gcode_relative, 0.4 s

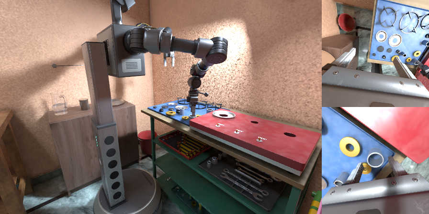R 421 -302 84, -1 0 -100, -64 -76 1, 73. L 584 186 392, 0 0 -100, 0 -100 0, 110. Base. Camera -307 -989 436, 53 79 -30, 83 -56 -2

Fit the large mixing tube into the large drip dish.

T1 G91 G1 X0.0 Y0.5 Z-18.5 A0.1 B-0.4 C0.0 S42.8
